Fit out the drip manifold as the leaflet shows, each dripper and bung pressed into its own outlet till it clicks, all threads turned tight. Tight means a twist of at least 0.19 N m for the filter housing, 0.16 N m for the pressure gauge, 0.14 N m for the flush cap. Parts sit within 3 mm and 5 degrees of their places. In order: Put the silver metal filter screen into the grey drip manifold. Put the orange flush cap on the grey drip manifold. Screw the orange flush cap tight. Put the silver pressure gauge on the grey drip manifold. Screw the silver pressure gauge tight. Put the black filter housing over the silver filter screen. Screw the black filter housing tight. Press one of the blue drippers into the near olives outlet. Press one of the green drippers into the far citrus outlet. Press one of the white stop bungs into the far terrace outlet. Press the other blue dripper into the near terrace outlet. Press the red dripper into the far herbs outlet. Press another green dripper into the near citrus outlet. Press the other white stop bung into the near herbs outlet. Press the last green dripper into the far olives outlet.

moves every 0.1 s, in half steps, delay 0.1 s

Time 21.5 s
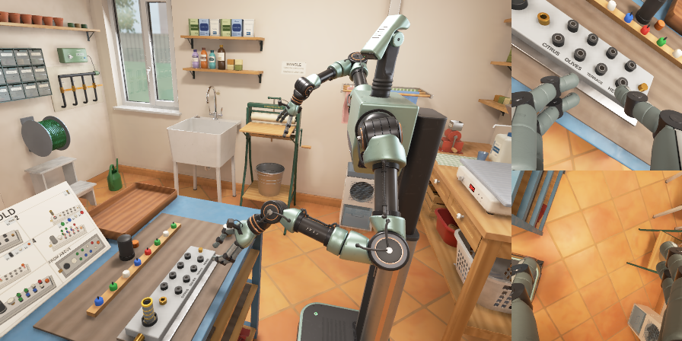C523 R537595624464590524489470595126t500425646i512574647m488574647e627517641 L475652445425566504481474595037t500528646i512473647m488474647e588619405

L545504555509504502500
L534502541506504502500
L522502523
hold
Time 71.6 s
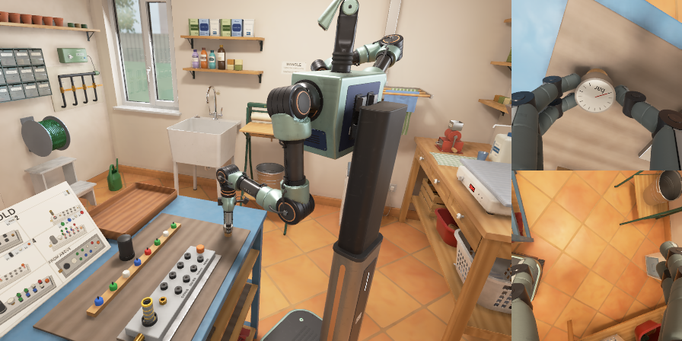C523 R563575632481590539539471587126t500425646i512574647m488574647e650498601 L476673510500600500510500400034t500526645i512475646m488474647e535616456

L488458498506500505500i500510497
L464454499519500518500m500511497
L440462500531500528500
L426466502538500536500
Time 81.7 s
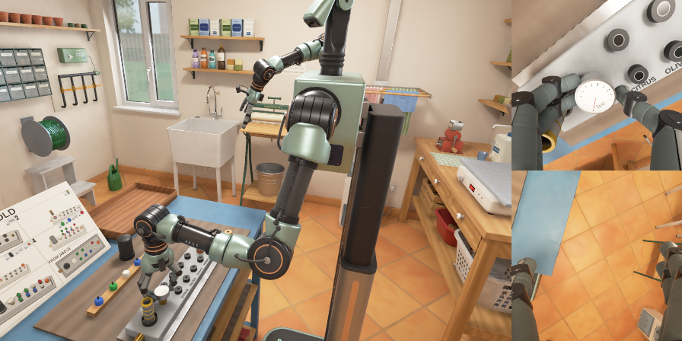C523 R489575586465590526495471595126t500425646i512574647m488574647e580498598 L437664412500600500581500558037t500527646i512475647m488473647e513611390

L504498498502588501500t500488497i500508498m500509498
L503498497500610500500
L503498497500614500500t500489497m500509498
L500498497500612500500
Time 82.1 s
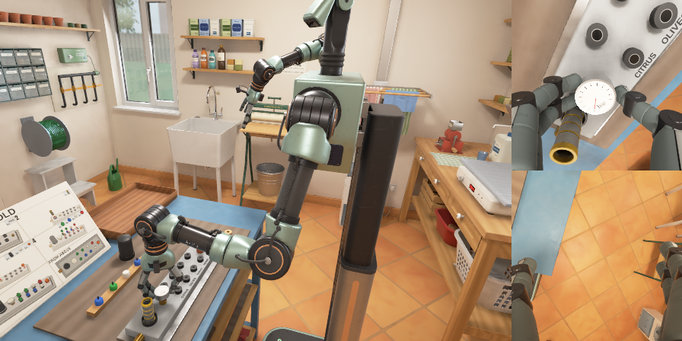C523 R489575586465590526495471595126t500425646i512574647m488574647e580498598 L437664412500600500600500509034t500526645i512476646m488474646e513610389

L500498497500614500500i500507498
L498498496502612501500t500488496i500508498m500509498
L498498496502616501500t500486496i500509498m500510498
L497498497500614503500t500484495i500510497m500511497
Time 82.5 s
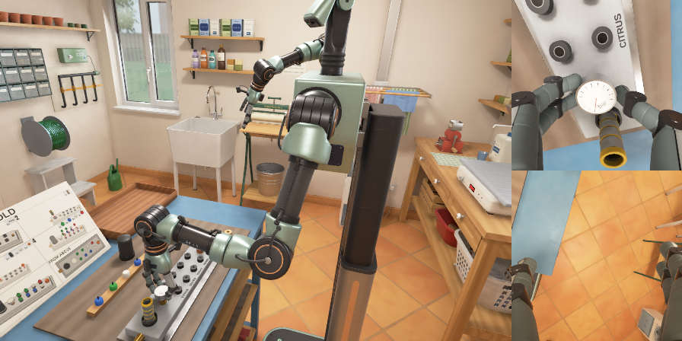C523 R489575586465590526495471595126t500425646i512574647m488574647e580498598 L437664412501600500574500433034t500526645i512477646m488474646e513610389

L497498497500606503500t500487496i500508498m500509498
L496498499500568500500t500496499i500503499m500503499
L496498499500518500500t500501500i500499500m500499500
L497498500500456500500t500502500i500498500m500498500
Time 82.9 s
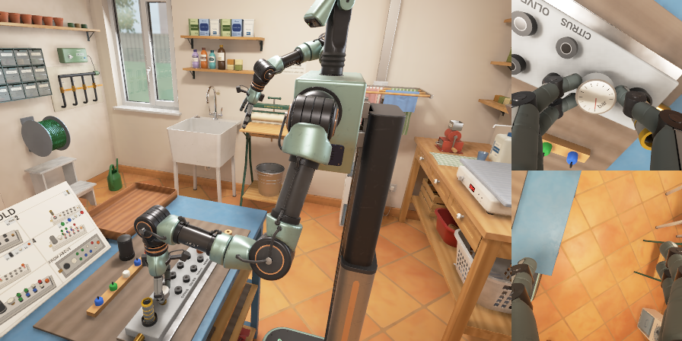C523 R489575586465590526495471595126t500425646i512574647m488574647e580498598 L437664412501600500513500401034t500527645i512477646m488474646e513610389

L497498500499412502500t500502500i500497500m500497500
L500498500500390500500m500498500
L503498500500386500500t500501500m500499500
L506498499500386500500
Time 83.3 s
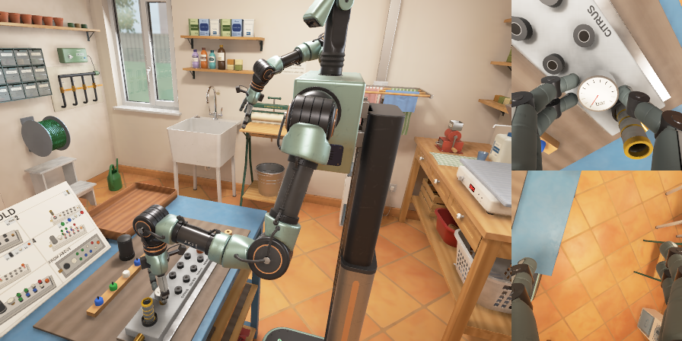C523 R488575586465590526495471595126t500425646i512574647m488574647e580498598 L436664412500600500560500420041t500530645i512474647m488472646e512610389

L504498501500386500500
L503498500500388500500t500499500i500498500
L502500501500388500500
L500500500500388500500i500498500m500499500
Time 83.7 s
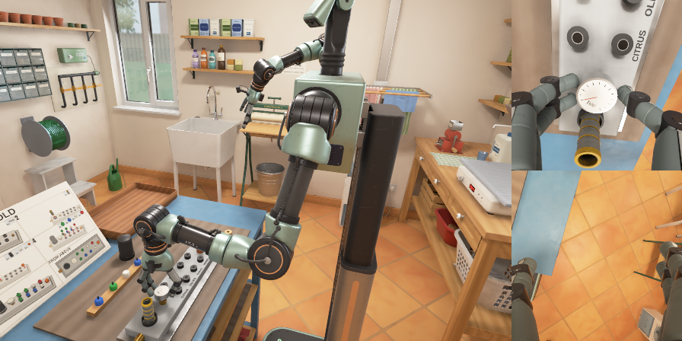C523 R489575586465590526495471595126t500425646i512574647m488574647e580498598 L437664412500600500600500491041t500530645i512473647m488472646e513610389

L500498500500396500500t500496500i500504500m500503500
L501498498500430500500t500495500i500505500m500504500
L503498500500474500500t500495500i500505500
Lt500501500i500505500m500499500
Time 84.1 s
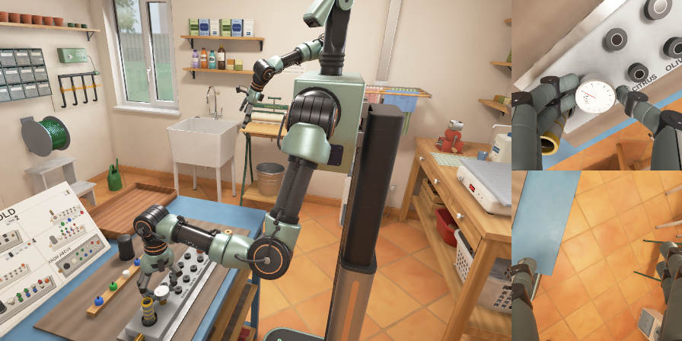C523 R489575586465590526495471595126t500425646i512574647m488574647e580498598 L436664412500600500582500557037t500528646i512474647m488473646e513610390

L503498500500508500500t500496499i500503499m500503499
L501500498500546500500t500490497i500507498m500508498
L503500497500588500500t500487496i500508497m500509498
L503498497502608501500i500508498
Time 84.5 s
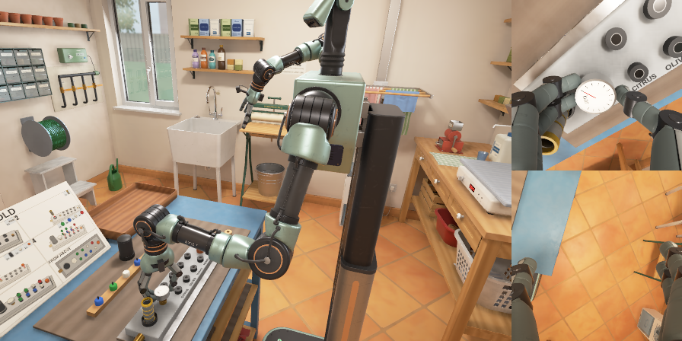C523 R489575586465590526495471595126t500425646i512574647m488574647e580498598 L437664412501600500588499547035t500527645i512475647m488474646e513611390

L503498497502612501500i500508498
L500498497500616500500
L500498497499614502500
L498498496500614503500t500487496m500509498
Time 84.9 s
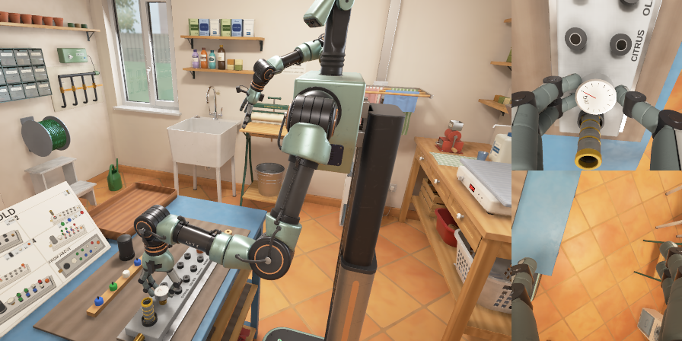C523 R489575586465590526495471595126t500425646i512574647m488574647e580498598 L437664412501600500595499468034t500526645i512476646m488474646e513610389

L498498496502614501500t500486496i500510497m500510498
L497498497500614500500t500484495i500511497m500511497
L496498499500606500500t500487496i500509497m500509498
L496498499502568501500t500496499i500503499m500503499
